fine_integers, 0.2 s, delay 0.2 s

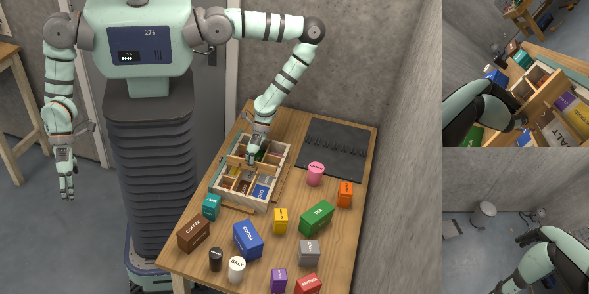R 427 -192 264, 0 0 -100, 100 0 0, 81, tips 13 -10 103, 18 89 104, 3 90 105. L 212 349 95, 2 0 -100, -91 42 -2, 2, tips 13 -31 105, 18 -45 105, 3 -45 105. Base. Camera 1251 150 1136, -73 6 -68, 8 100 1
42732,-19238,26414,-22210,-22208,36,8060,1261,-1033,10330,1783,8897,10428,339,8962,10529,21166,34867,9494,-16871,26330,-210,190,1347,-3059,10459,1818,-4487,10549,329,-4532,10479,0,0,0

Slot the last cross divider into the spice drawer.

42689,-19218,26436,-22212,-22209,16,8060,1258,-1031,10331,1785,8896,10429,337,8961,10529,21154,34951,8272,-17004,26121,-369,0,1471,-3935,10178,1711,-3852,10359,361,-4265,10408,4,5,-5
